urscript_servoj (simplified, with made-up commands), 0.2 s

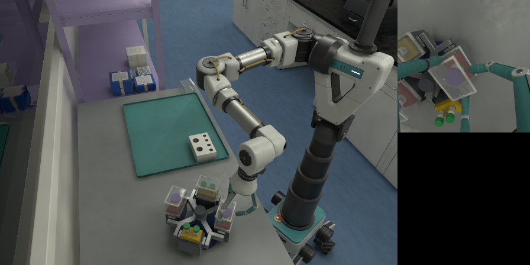R joints 86 22 -97 103 78 -88 23, 564 -10 169, 8 -10 -99, 52 85 -4, 62, tips 0 -47 199, 14 8 195, -42 28 199. Torso joints 444. Base. Camera 1047 353 1054, -50 -56 -66, -75 66 1
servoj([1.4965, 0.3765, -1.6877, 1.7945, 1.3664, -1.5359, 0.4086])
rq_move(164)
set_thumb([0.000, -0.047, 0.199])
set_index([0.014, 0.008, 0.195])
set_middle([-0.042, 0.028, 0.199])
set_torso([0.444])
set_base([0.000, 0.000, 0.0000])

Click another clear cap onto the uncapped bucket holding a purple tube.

servoj([1.4810, 0.3737, -1.6971, 1.7835, 1.3531, -1.5226, 0.4042])
rq_move(186)
set_thumb([0.001, -0.024, 0.196])
set_index([0.013, 0.007, 0.194])
set_middle([-0.020, -0.002, 0.193])
set_base([0.000, 0.000, 0.0002])
